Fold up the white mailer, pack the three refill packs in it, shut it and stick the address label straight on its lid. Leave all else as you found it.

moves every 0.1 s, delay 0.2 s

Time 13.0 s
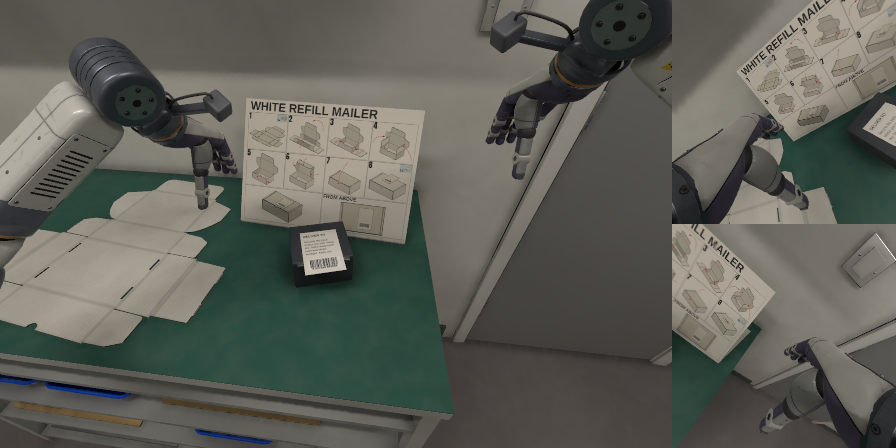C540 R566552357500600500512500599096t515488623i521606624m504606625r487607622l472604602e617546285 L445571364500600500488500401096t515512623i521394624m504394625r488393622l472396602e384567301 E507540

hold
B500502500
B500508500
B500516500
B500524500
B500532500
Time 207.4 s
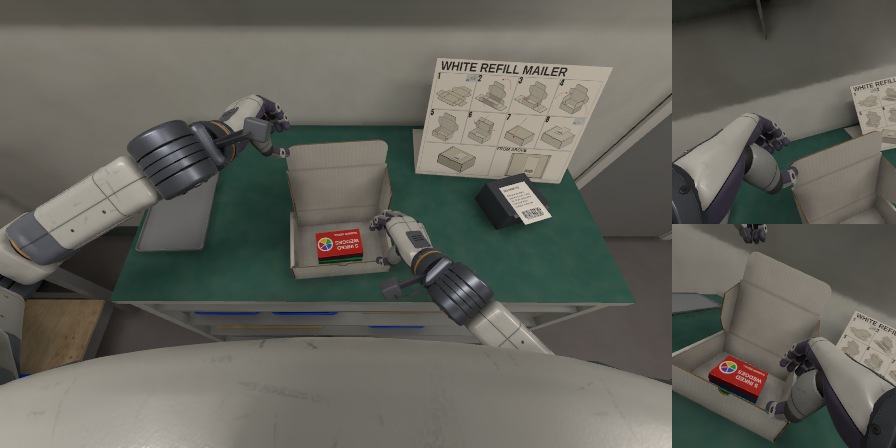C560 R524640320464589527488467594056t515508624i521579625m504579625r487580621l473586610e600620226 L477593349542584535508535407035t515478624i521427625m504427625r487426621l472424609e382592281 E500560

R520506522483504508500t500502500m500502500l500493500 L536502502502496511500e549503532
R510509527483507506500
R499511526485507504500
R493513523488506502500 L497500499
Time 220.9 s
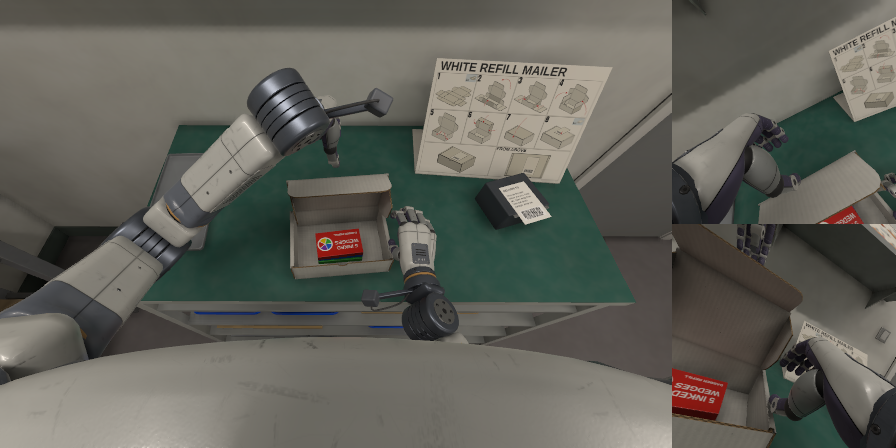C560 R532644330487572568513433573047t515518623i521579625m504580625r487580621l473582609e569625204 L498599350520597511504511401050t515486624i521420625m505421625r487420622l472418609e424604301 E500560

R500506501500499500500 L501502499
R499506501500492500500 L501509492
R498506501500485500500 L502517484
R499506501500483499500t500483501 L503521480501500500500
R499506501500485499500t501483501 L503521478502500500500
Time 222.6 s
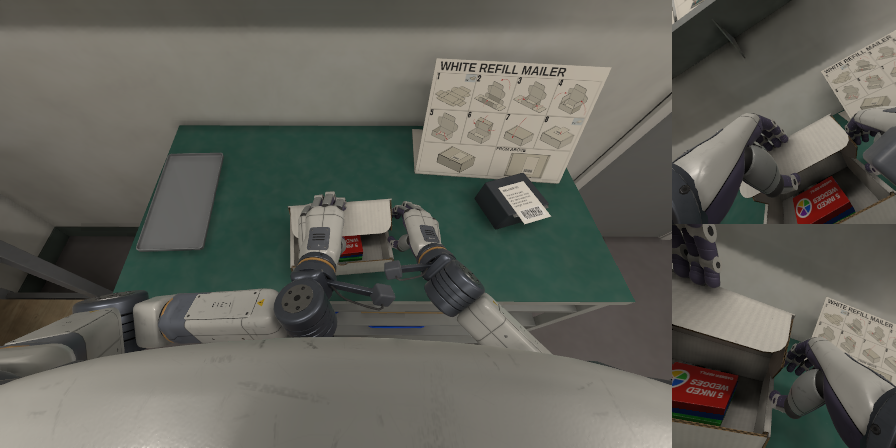C560 R532647333467586538511464592042t516522623i521579625m504579625r487580621l473582609e601620231 L501626322518577561503561421050t515486624i521420625m505421625r488419620l472418609e410620274 E500560

R499511505482494508500t497478500 Lr500501501
R499512503483493508500t497478500 L500501503499500499500
R498513501483493507500t497479500 Lr500500501
R497512501484494506500t497478500 Lr500499500
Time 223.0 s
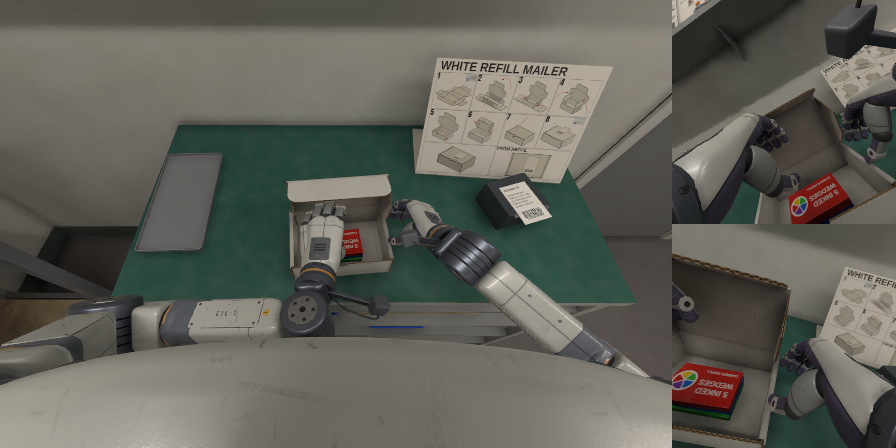C560 R532648334456589513507488599046t516518624i521579625m504579625r487580621l473582609e610613243 L501630323518577561503562421050t515486624i521420625m504421626r488421622l472418609e409620272 E500560

R497510499490496504500t497478500
Rt497480499
hold
Rt497490499
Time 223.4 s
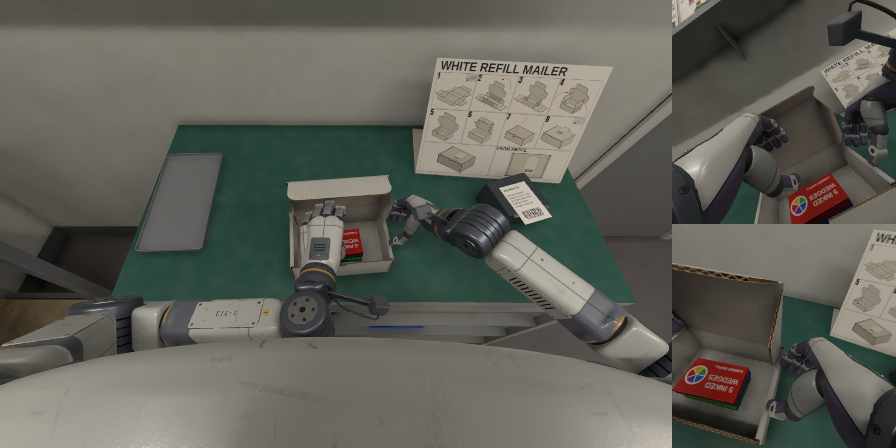C560 R532649334450587497501504600057t515507625i521579625m504579625r487580621l473582609e613609250 L501630322518577561503562421050t515486624i521420625m504421626r488420622l472418609e409620272 E500560

Rt498494499 L499500500
Rt499500500
Rt499502500
Rt500505500i500499500
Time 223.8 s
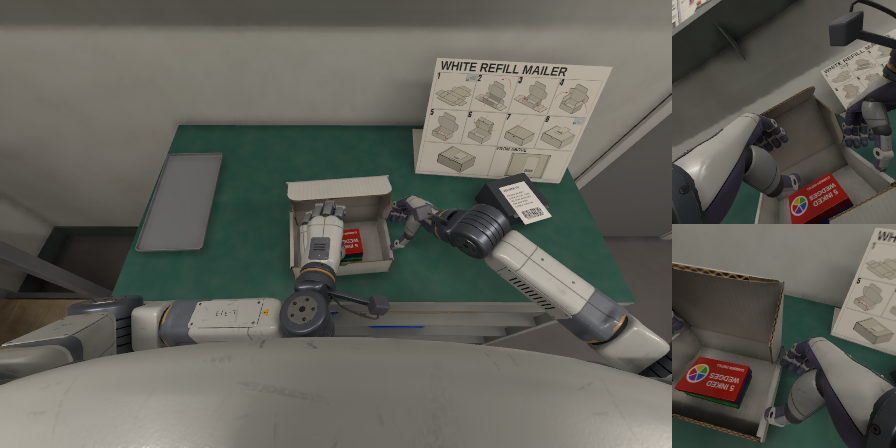C560 R532650334450587497501504600064t514501624i521580625m504579625r487580621l473582609e613609250 L501630323518577561503562421050t515486624i521420625m504421626r488420622l472418609e409620272 E500560

Rt500507500 L499500500
Rt500509500
Rt500511501 L499500501
Rt501513501i500496501
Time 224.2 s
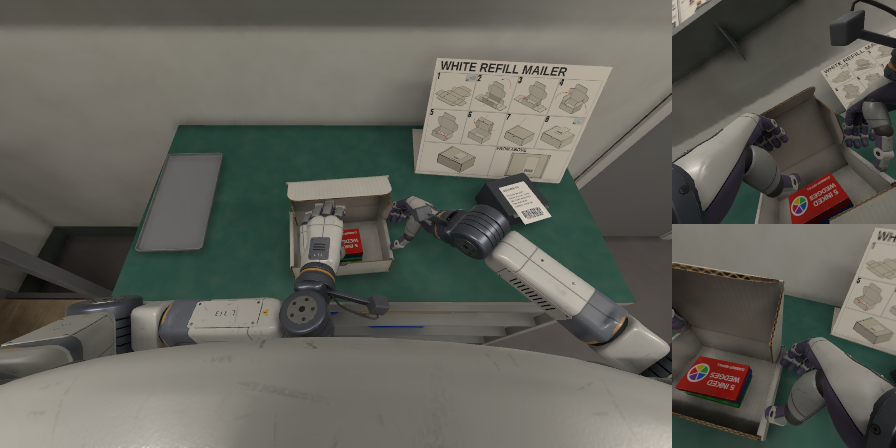C560 R532650334450587497501504600062t514503624i521581625m504579625r487580621l473582609e613609250 L500630323518577561503562421050t515486624i521420625m504421626r488420622l472418609e409620272 E500560

Rt501515500i500496500
R498502500t501517500i500496500 L500494492496500500500
R499496501t501517500i500495500 L502483479492500499500
R500493502t502516499 L502468477488500499500e517506503
R500494501t501507499i500501500 L502456487485500500500e526503515
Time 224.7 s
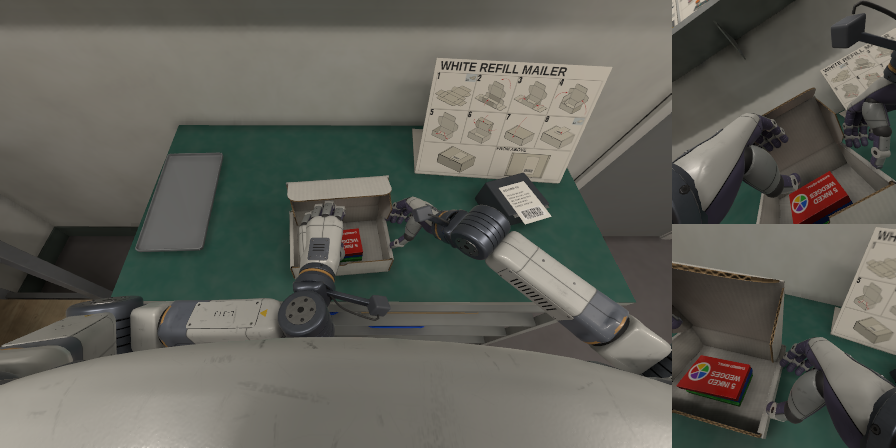C560 R532649333450587497501504600048t514516624i521578626m504579625r487580621l473582609e614609250 L501627319519580557503558418050t515486624i521420625m504421626r488420622l472418609e410621271 E500560

Rt500496500 L501452504484500500500e531498526
Rt500492501 L500452518484500500500e534493532
R500502501i500501500 L497462530485500500500e528489533
R498505501i500501500 L496473540486500500500e520486530
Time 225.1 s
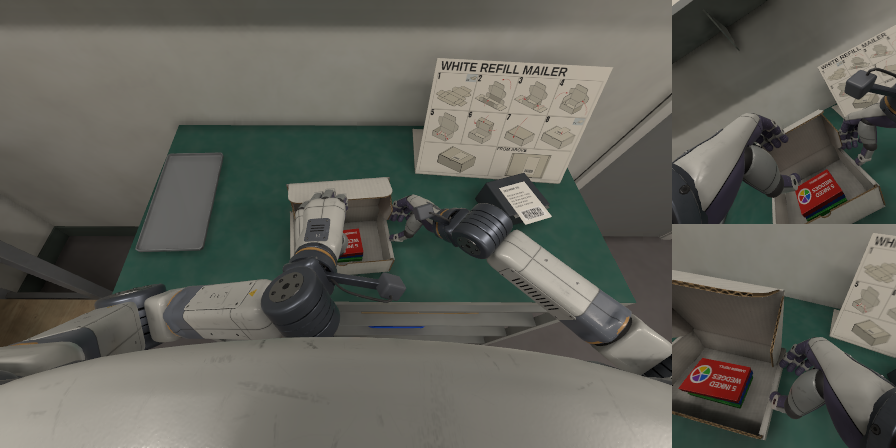C560 R532648333450587498501503600045t515518624i521578626m504579625r487580621l473582609e614609250 L501609318519590539504539408050t515486624i521420625m504421626r488420622l472418609e422620280 E500560

R497508500t500498500 L495486546487500499500e511487523
R498509500 L496497544488500499500e505489516
R499509499 L496507540490500500500
L497514536492500500500
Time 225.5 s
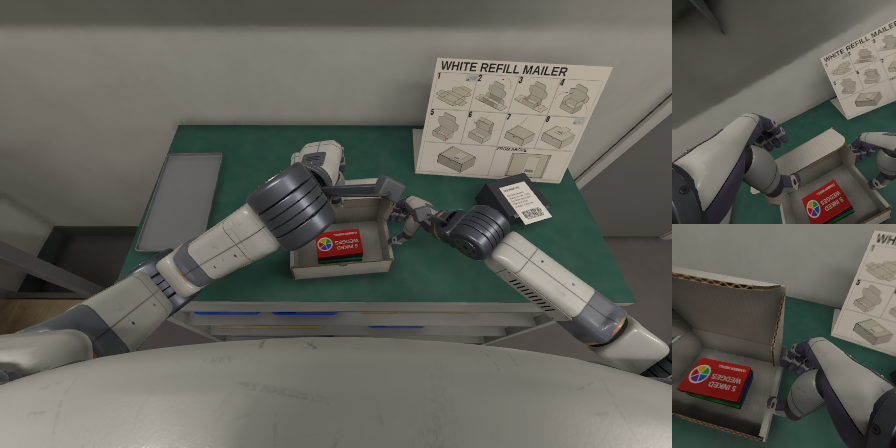C560 R531649334450587498501503600050t516514624i521579626m504579625r487580621l473582609e613610250 L499603334520596521504521402050t515486624i521420625m504421626r488420622l472418609e427615290 E500560

Rt498500500 L498514526495500499500
Rt497500500 L498508513
hold
Rt496501500 L499500500500500500500
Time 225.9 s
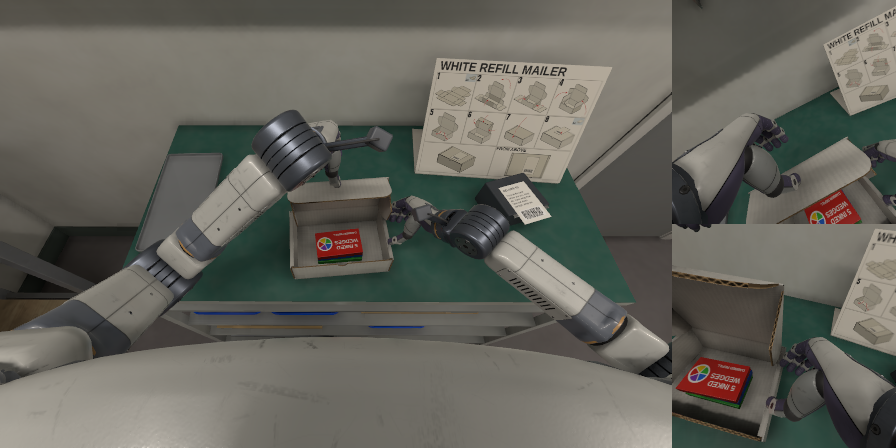C560 R532649334450586497501504600050t517514624i521579626m504579625r487580621l473582609e613610250 L499607344521597513503512401050t515486624i521420625m504421626r488420622l472418609e427614291 E500560

hold
R498508499t495500501 L500501502
L501503500
L501508493501500500500
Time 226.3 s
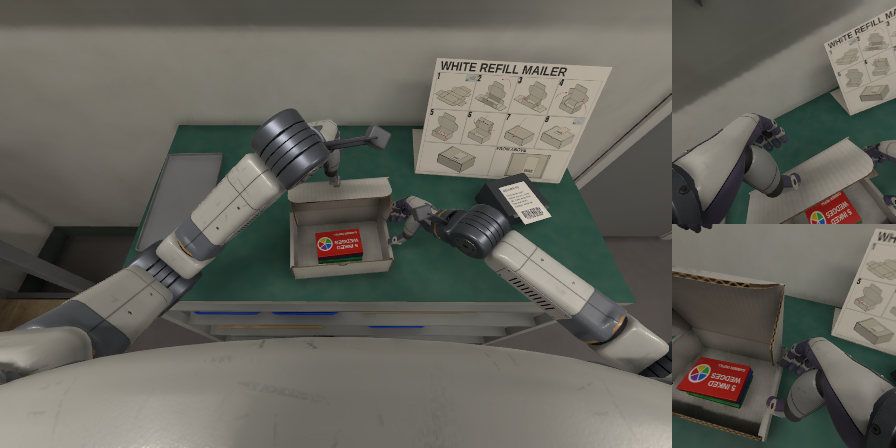C560 R532649334450586497501504600050t517514624i521579626m504579625r487580621l473582609e613610251 L498607344521597513503512401050t515486624i521420625m504421626r488420622l472418609e427614291 E500560

Rt495501500 L502514486503500501500
L502516480506499501500
Rt494501500 L502516479509499501500
L501517478511500500500
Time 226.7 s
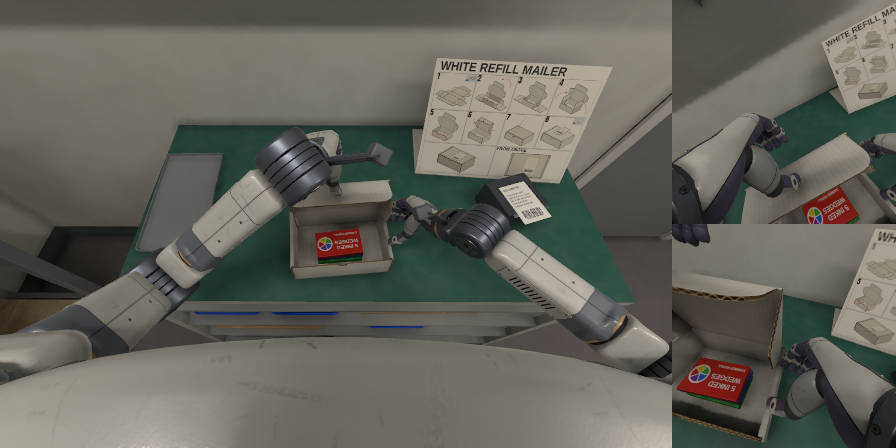C560 R532649334450586497501504600050t516514625i521579626m504579625r487580621l473582609e613610251 L499611339520597517504516401050t515486624i521420625m504421626r488420622l472418609e425617287 E500560

L501516481510500500500
L501511488506500500500t500499500
Rt494500499
Rt494500499
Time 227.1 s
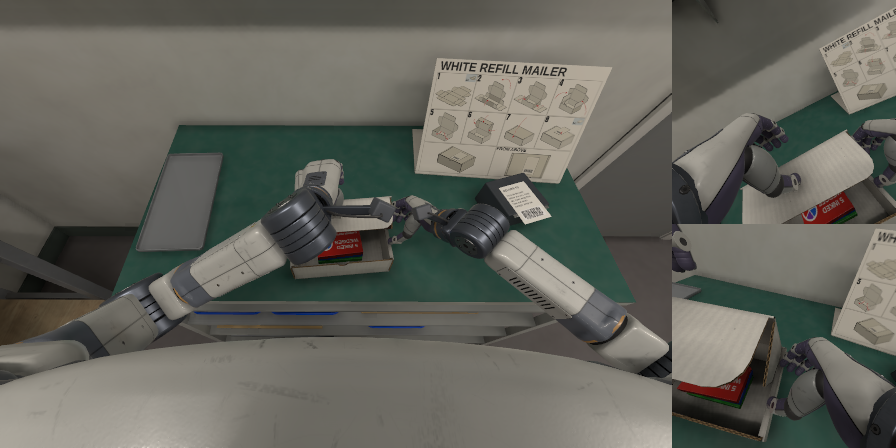C560 R532649334450586497501504600050t516515625i521579626m504579625r487580621l473582609e613610251 L500616332519594529504529404050t515486624i521420625m504421626r488420622l472418609e422621280 E500560

hold
hold
Rt493500500 L500502501t500499500i500501500m500502499r500501500l500502500
L500508496501500500500t500495500i500505500m500505500r500505500l500506500e494500496
L501514491
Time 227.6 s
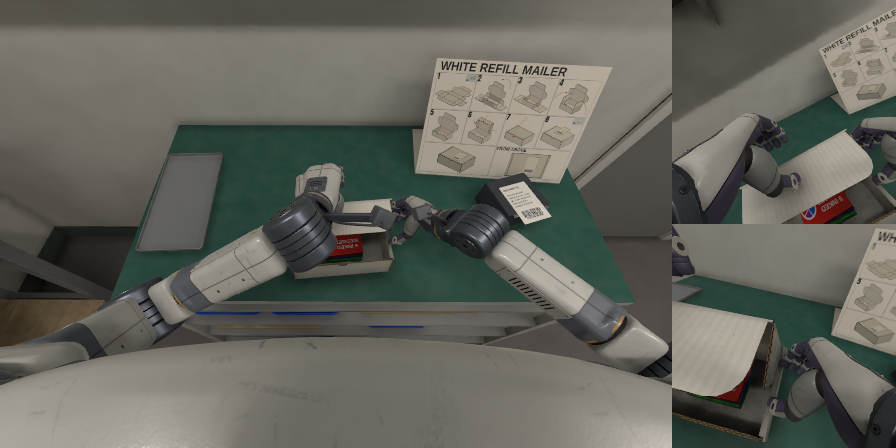C560 R531649334450586497501504600050t516514624i521579626m504579625r487580621l473582609e613610251 L500616332519594529504529404050t515485624i521420625m504421626r488420622l472418609e421621279 E500560

L501518488502500500500t500495500i500505500m500504500r500505500
L501520489502501500500t500496500i500502500m500501500
L501521490503500500500t501486497i500507499m500504499
Rt493500500 L501521492503500500500t502476494i499512498m500507498
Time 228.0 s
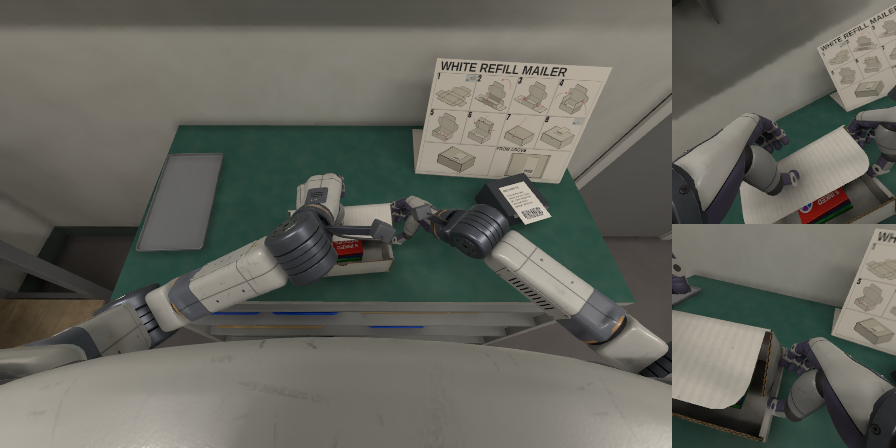C560 R531649334450586497501504600050t515514624i521579626m504579625r487580621l473582609e613610251 L500621328519593531504531405039t515480624i521426625m504426625r488425622l472424609e418623274 E500560

L501521493504500500500
L500521495504500501500t500510502i500496501m500498501
L500516498503500501500t499517504i501492502m500495502
Lt498520503i501491502m500494502
